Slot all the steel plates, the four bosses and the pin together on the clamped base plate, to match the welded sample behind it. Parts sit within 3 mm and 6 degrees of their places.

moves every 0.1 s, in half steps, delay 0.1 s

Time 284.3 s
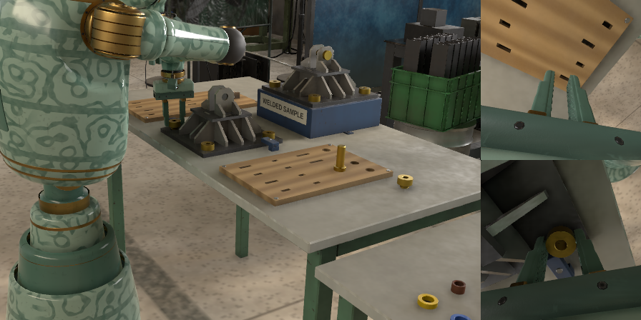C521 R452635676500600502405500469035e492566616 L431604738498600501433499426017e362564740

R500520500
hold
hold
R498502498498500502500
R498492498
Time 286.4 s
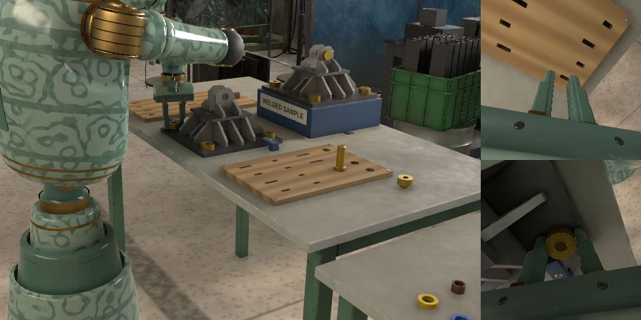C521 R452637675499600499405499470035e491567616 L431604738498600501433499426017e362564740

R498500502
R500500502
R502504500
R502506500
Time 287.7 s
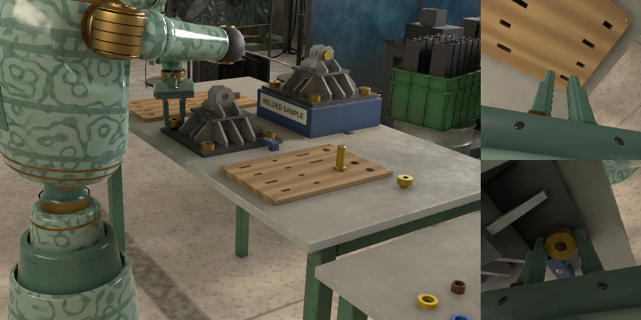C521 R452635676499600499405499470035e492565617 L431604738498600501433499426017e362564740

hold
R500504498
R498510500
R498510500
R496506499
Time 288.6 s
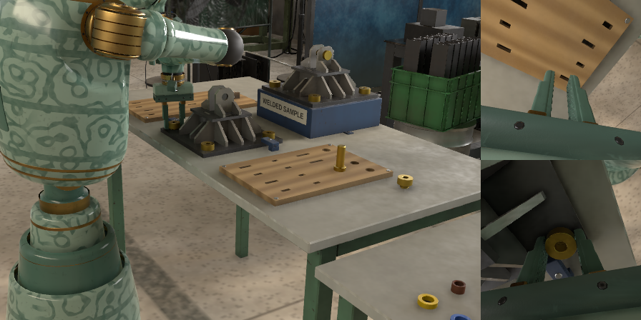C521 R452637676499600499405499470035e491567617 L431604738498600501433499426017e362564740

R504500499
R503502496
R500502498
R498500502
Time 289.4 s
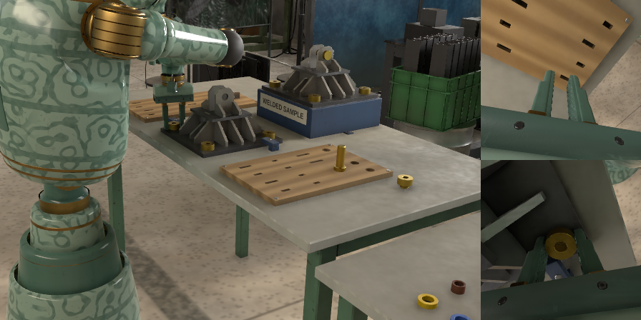C521 R452638676499600499405499470035e491568617 L431604738498600501433499426017e362564740

hold
hold
R502498500
R500490500
R500482500
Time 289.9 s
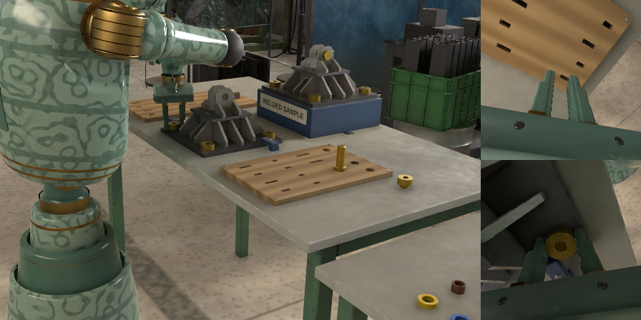C521 R452638676499600499405499470035e491567617 L431604738498600501433499426017e362564740

R500480500
R500486500502500500500
hold
hold
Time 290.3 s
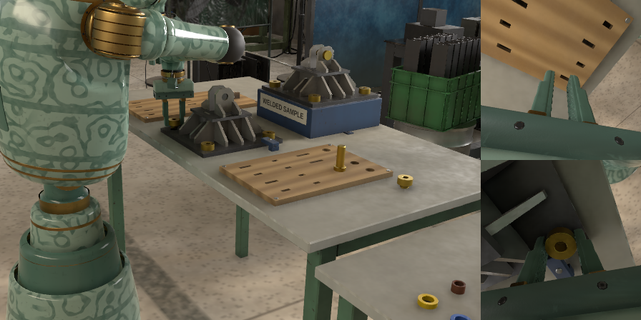C521 R452635676499600500405499470035e492566616 L432604738498600501433499426017e362564740

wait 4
R498500500
hold
hold
hold
R500504498
R500508498
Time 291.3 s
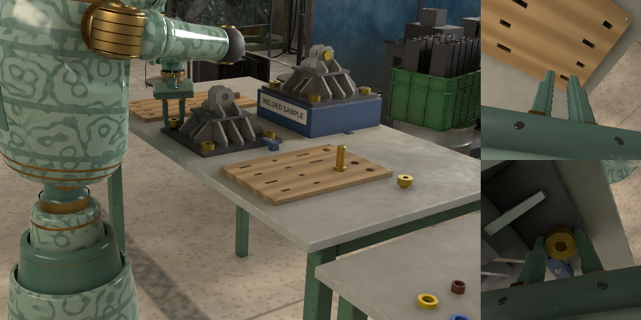C521 R451635676499600500405499470035e492566616 L431604738498600501433499426017e362564740

R500508500
R498506500
R498504502
R499502504
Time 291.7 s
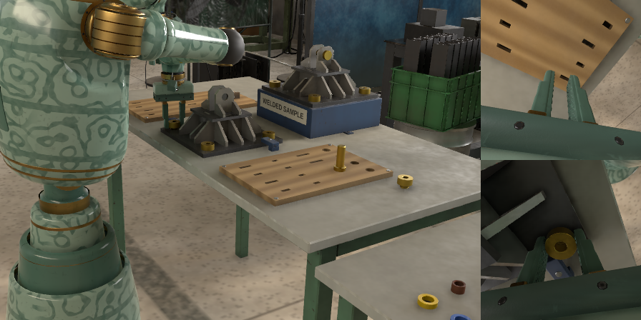C521 R451637676499600500404499470035e491567617 L431604738498600501433499426017e362564740

R502500502
R504500501
R504500499
R502500498
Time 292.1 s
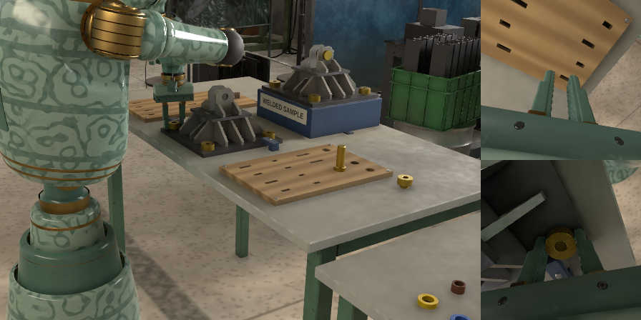C521 R452637676499600500405499470035e492567616 L431604738498600501433499426017e362564740

R500502498
R498502500
hold
R500500502
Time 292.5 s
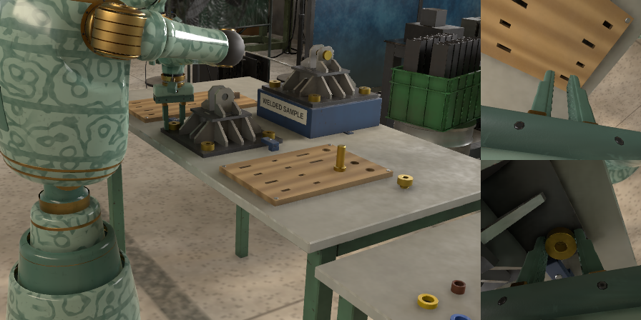C521 R451638676499600500404499470035e491567616 L432604738498600501433499426017e362564740

R502500500
hold
hold
R502500500500500500513
hold
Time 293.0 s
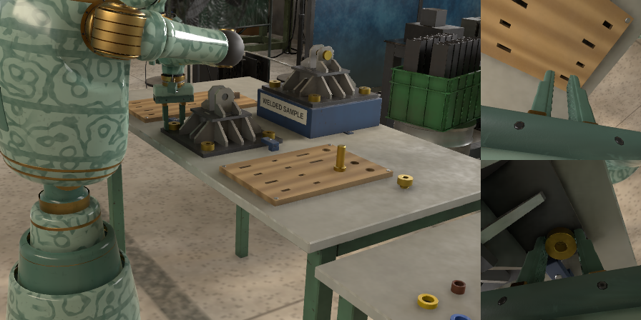C521 R452638676499600500405499470048e491568616 L431604738498600501433499426017e362564740

hold
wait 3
R498476500
R498450500
R498420500e510452502
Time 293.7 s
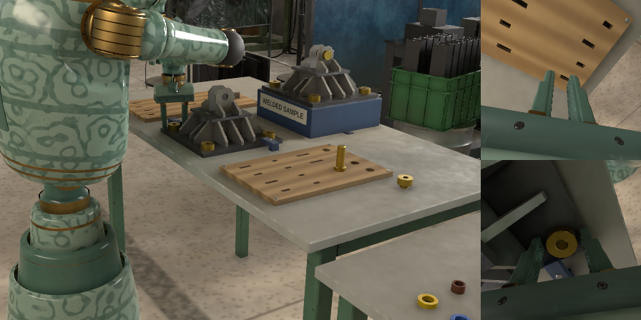C521 R452635676499600500405499470048e492564616 L432604738498600501433499426017e362564740

R500402498e510440500
R505400493e513434494
R513412486e517438487
R526424472e525446474
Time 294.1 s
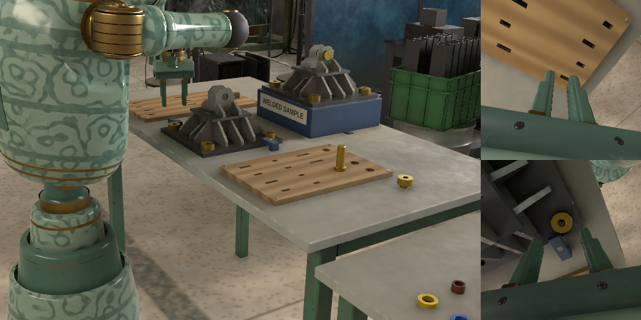C521 R453616675499600500405499470048e495551615 L431604738498600501433499426017e362564740

R539432457e537452454
R554446443
R564462433
R572478422
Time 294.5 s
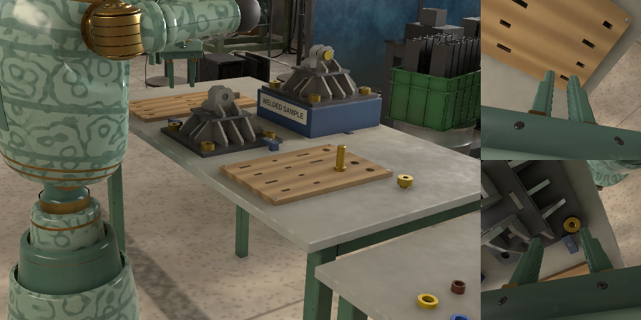C521 R462603665499600500405499470048e504543603 L431604738498600501433499426017e362564740

R580488414
R585498409e546508389
R585502407e539518383
R585506407
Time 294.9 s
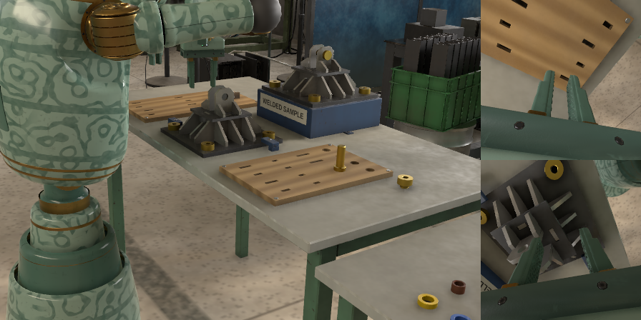C521 R479601648499600501405499470048e514544580 L432604738498600501433499426017e362564740

R585506409500500500500
R585506409
R585506407
R585506407
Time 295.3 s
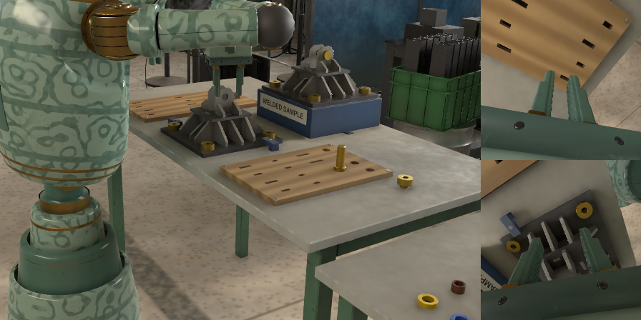C521 R496601629499600502405500470048e516547555 L432604738498600501433499426017e362564740

R585506409498500502500
R585506409
R585506409
R580504412
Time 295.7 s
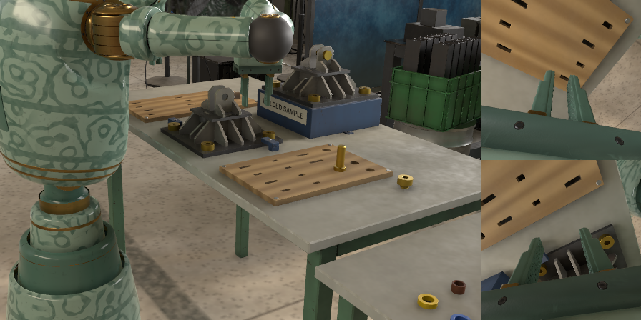C521 R515602610498600501405499470048e511550535 L432604738498600501433499426017e362564740

R573504420
R557502440
R539502459
R519502477
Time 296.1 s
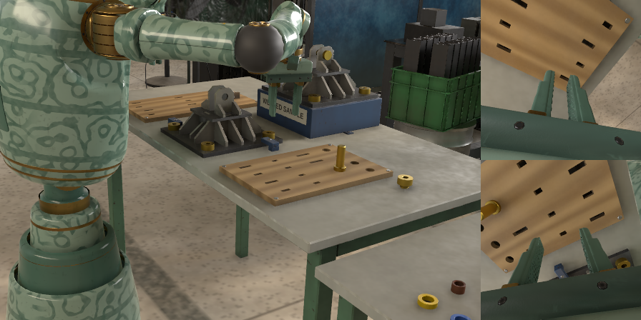C521 R529603596499600501405499470048e507551525 L432604738498600501433499426017e362564740

R505500493
hold
hold
hold
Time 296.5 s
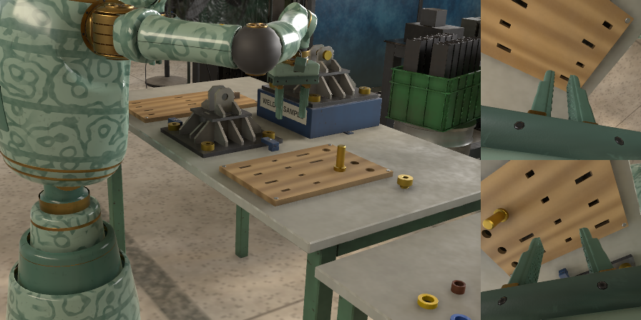C521 R530603594499600501405499470048e507551525 L432604738498600501433499426017e362564740

hold
B501496494
B504490484
B506483472
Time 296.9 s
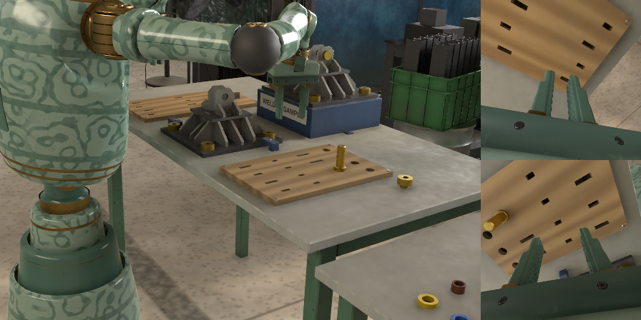C521 R531603591499600500404500472048e507551521 L435604736498600501432499427017e366564740

B508476461
B510469450
R501500496502500500500 B512463441
B513458433
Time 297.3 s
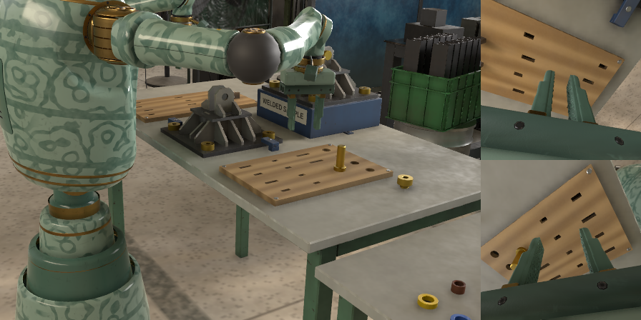C521 R538603562499600501401499486048e504551497 L463604720498600501422499437017e395564733

B514454427
B515451422
B515450420
R498498500 B515449420
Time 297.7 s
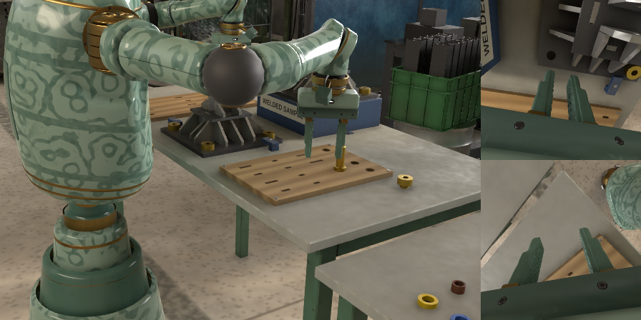C521 R541604515499600502400499508048e493551460 L503604686498600501410499456017e440564714

B515450421
B514451423
B513454427
B513458434
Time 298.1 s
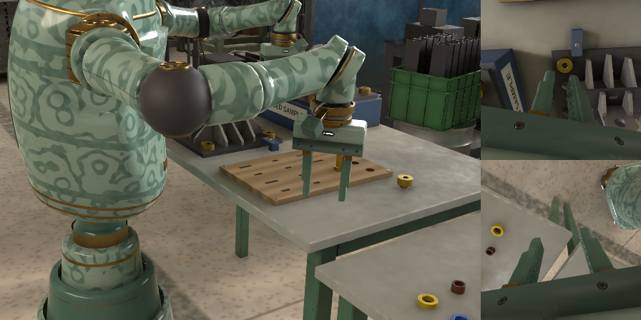C521 R533604469500600502405499530048e473551426 L534604643499600502403499478017e479564685

B512464442
B510469450
B508475460
B506482471
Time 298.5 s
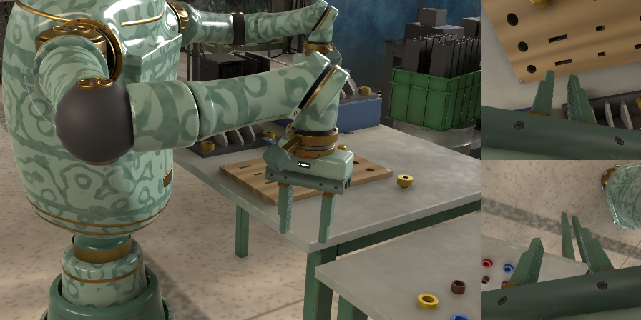C521 R521603439500600502410499544048e456551406 L549604612499600502400499493017e501564661

B504490484
hold
hold
hold
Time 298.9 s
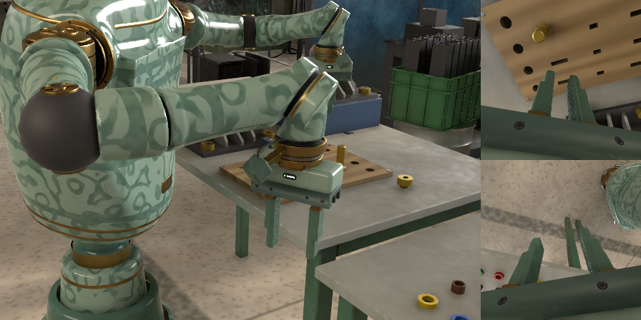C521 R519603434500600502412499547048e453551402 L552604606499600502400499495017e505564657

hold
hold
hold
hold
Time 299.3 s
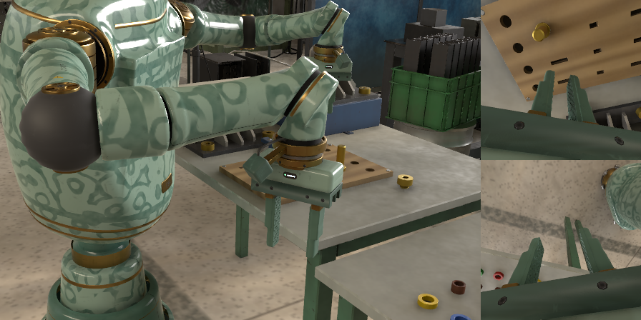C521 R519603434500600502412499547048e453551402 L552604606499600502400499495017e505564657

L516508491498494500503
L537516479496484499513
L560528465492468498500
L576536456488454498512
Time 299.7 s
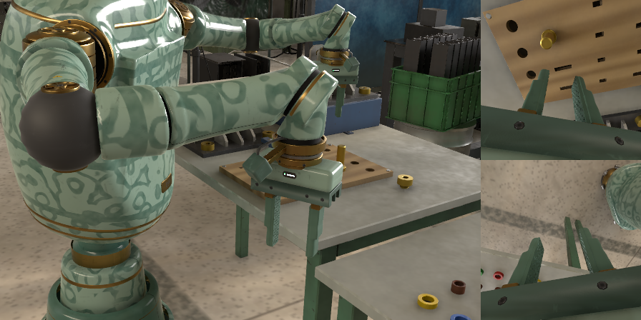C521 R519603434500600502412499547048e453551402 L559607602500600499401499484030e509567652

L583540451485444495500
L585538451485438493511
L587538452485436491500
L587536452486436489500
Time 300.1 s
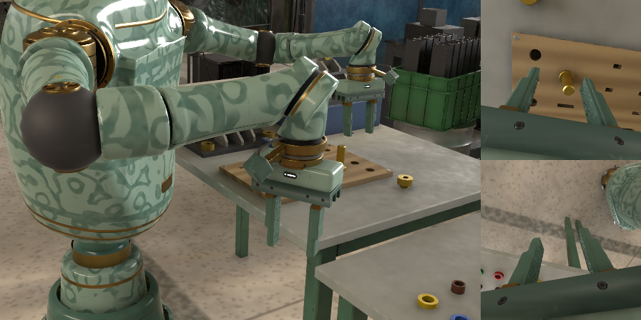C521 R519603434500600502412499547048e453551402 L576616592505599490417499444053e518573641

L589538452486438487500
L588538454489442486500
L577538462492454488500
L559536471496468491500
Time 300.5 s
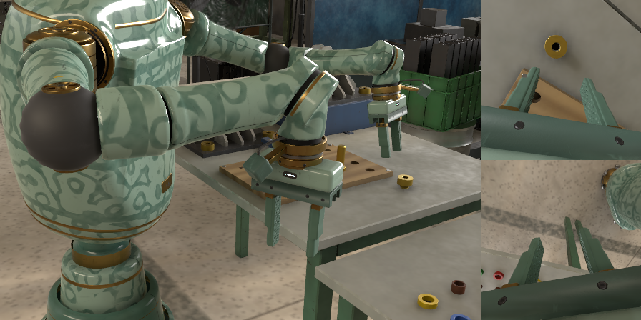C521 R519603434500600502412499547048e453551402 L594625582517598488446499416053e524579627

L534534484497480493500
L513530494
L504520501
hold
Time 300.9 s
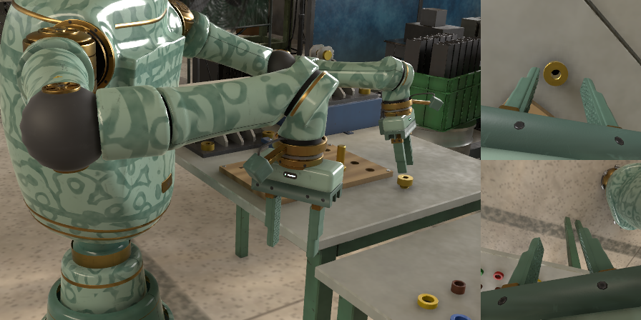C521 R519603434500600502412499547048e453551402 L599631580521597488453499412053e525581623

L500500500500500498500
hold
hold
hold
hold
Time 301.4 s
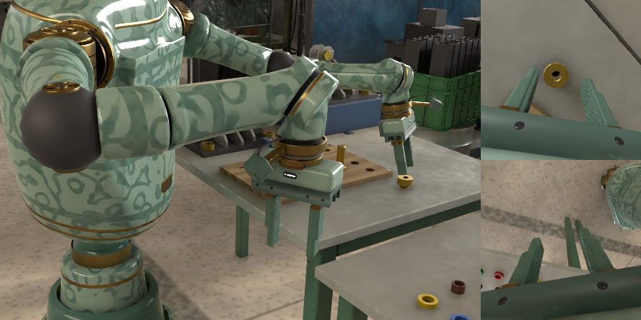C521 R519603434500600502412499547048e453551402 L599631580522597488453500412053e525581623

L498500500
L498502500
hold
L500500500
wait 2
L506512503
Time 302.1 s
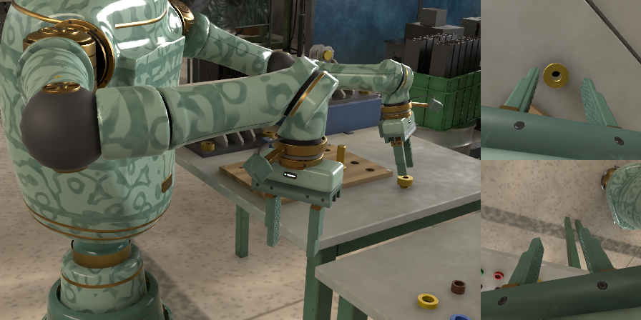C521 R519603434500600502412499547048e453551402 L599632580522597488453500412053e525581623

L511526506500500500491
L507534505
L502532502
L500520502
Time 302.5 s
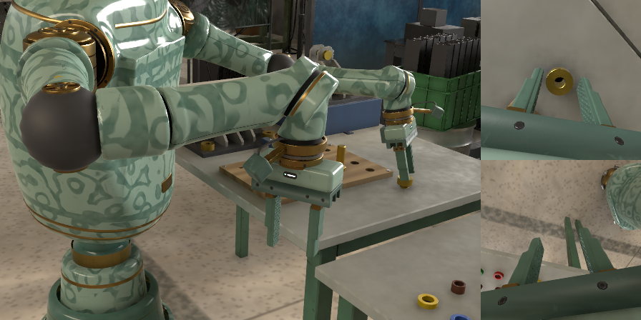C521 R519603434500600502412499547048e453551402 L600637581521597488453500412044e524584621

L500506500
hold
L498498500500500500460
L498498500500500500460
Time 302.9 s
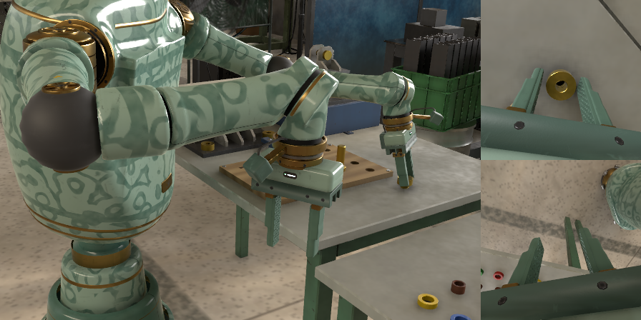C521 R519603434500600502412499547048e453551402 L600639581522597488453500412042e524584620

L498498502500500500465
hold
L500498500
hold
hold
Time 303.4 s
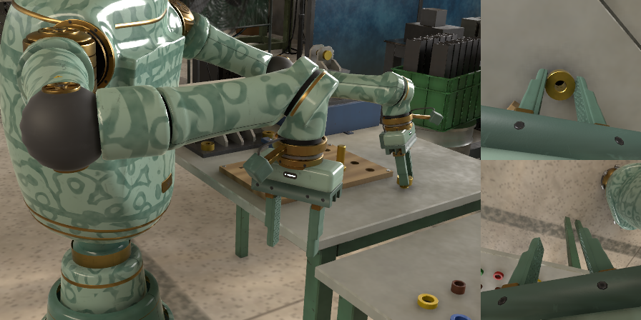C521 R519603434500600502412499547048e453551402 L600639581521597488453500412035e524584620

hold
L495478505500496500500
L489460512500492500500
L473456532500484500500
